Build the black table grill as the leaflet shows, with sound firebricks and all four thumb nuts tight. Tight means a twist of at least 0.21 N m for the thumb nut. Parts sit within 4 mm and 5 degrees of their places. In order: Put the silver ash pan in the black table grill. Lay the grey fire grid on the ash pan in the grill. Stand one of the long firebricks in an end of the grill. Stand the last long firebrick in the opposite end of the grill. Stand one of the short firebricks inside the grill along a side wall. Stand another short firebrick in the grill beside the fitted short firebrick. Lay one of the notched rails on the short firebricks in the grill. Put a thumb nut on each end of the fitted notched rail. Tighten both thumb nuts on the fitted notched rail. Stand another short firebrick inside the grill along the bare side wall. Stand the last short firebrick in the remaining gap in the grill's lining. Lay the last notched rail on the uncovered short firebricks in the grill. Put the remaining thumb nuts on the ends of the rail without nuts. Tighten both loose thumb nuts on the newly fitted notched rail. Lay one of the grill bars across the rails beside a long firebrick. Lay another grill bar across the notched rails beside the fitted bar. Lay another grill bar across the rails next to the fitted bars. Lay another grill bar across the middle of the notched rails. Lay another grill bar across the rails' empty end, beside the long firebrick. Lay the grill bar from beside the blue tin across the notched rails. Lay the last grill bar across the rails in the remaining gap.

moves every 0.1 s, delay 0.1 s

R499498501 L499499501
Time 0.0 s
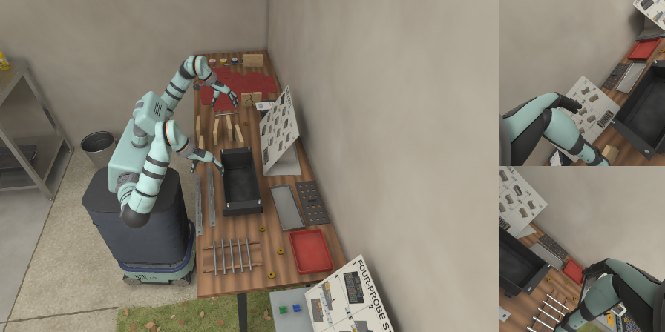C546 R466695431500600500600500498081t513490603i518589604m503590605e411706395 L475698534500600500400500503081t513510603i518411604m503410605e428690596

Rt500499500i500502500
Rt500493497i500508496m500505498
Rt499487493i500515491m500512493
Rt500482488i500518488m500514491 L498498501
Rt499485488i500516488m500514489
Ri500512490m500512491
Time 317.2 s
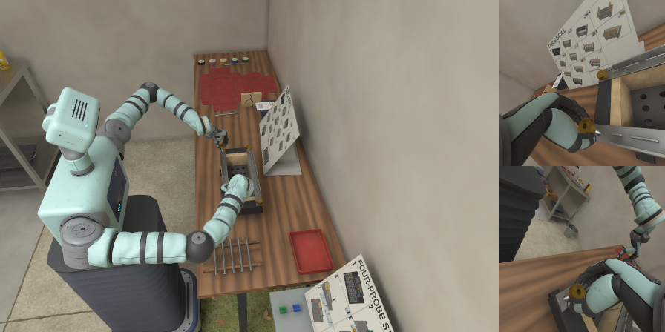C546 R480754446500600500449500586021t513523604i520556605m505556605e466700361 L469755530500600500439500421020t512477604i520444605m505445604e391691547

hold
hold
R499498498 L499498497
R499498497 L499498496
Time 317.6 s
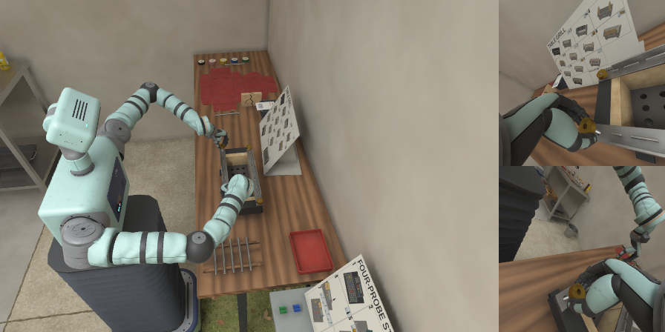C546 R480754446500600500449500586021t513523604i519556605m505556605e466700361 L469755530500600500439500421021t513478604i520444605m505445605e391691547

hold
hold
hold
R499501498t501512497m500496499 L499500499t501491498i499506499m500503499
R500503497t501513496i499493498 L499502499t501490498
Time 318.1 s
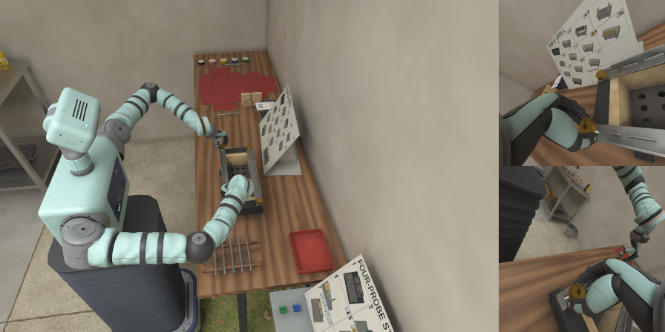C546 R480754445500600500449500586021t513523604i519556605m505556605e466700361 L469755529500600500439500421021t513478604i520444605m505445605e392691547

R500503497t501515496i499491498m500494499 L499502499
R499502498m500494498 L499502499
R499502499 L499502499
R499503498 L499502499
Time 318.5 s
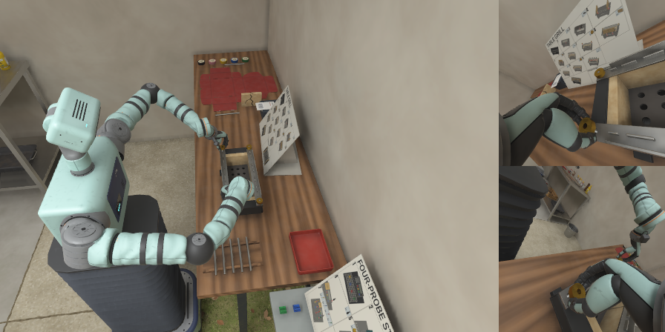C546 R481756445500600500449500586020t513524604i520557606m505556605e466701361 L469757529500600500439500421021t513477605i520444606m505445605e392692547

hold
hold
hold
R499500498t502515495i499490497m500493497 L499499498t501490497i499507498m500504498
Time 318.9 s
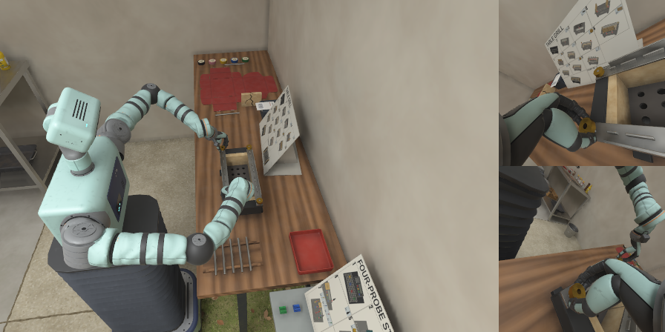C546 R481757445500600500449500586020t512524604i520557606m505556605e465702361 L469757529499600500439500421021t513477605i520444606m505445605e392692546

R499502499t503515495 L499501499t501489497
R499503499 L499502499
R499502498 L499501499
R498499498 L500498498t501488497
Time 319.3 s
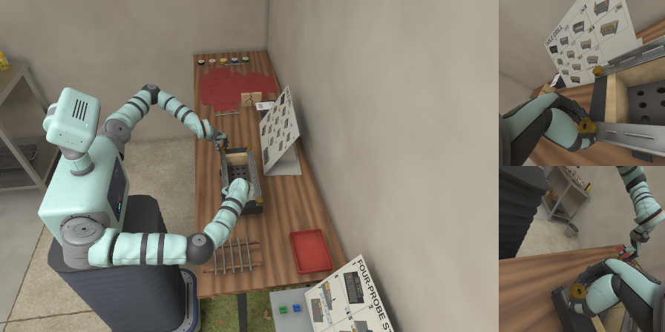C546 R481758445500600500449500586020t512524604i520556605m506556605e465703361 L469759529500600500439500421020t513478604i520444605m505446604e392693546

R497499499500501500500t502512497i499492498m500495499 L500497498500501499500t501490498i499505499
R498499499500510500500t501504499i500497499m500498499e501494494 L500497498500510499500t500497500i500502500m500501500
R498498498500522500500t500501500i500500501m500499500 L500497498500522500500t501500500i500501500
R498499498499537499500i500501500m500499500 L500498498500536500500t501499500
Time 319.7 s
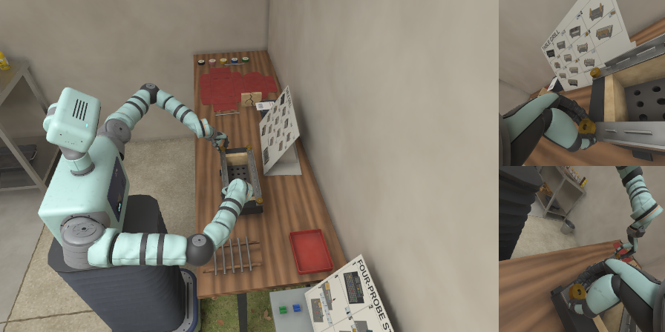C546 R480758445500600500459500591021t511523604i521556605m506556605e465702360 L469758529500600500431500428022t512479605i520444606m505445605e391692547

R499499498500547499500m500499500 L499498498500546500500i500501500m500501500
R499498498501546500500i500499500 L498498498500547500500
R497498498501541500500t502502500e501480502 L498499498499543500500
R497498499501540500500i499498500e500511499 L499499499499540500500i500502499m500502499
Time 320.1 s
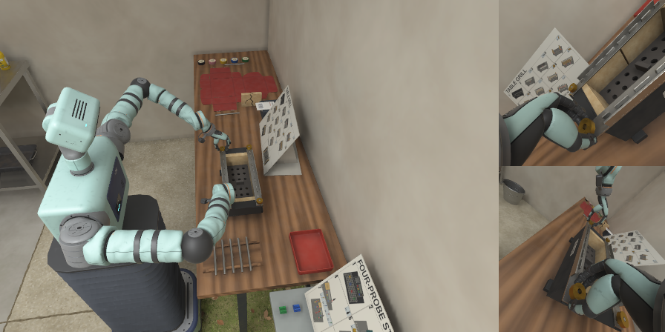C546 R480759445500600498523502597023t511523604i521558606m506558605e467688355 L469758529499600501401499485023t512479605i520443606m504444605e382686548

R499498499501540499500t502503499m500497499 L499498499499539500500t500498499
R500497498501540499500i499498499 L500498499500538500500
R500497499501544499500t501503499m499496498 L500498499500543499500t500497499i499503499m501502499
R499498499500549499500i499497499m499495499 L499497498499549499500t500498499m501500500
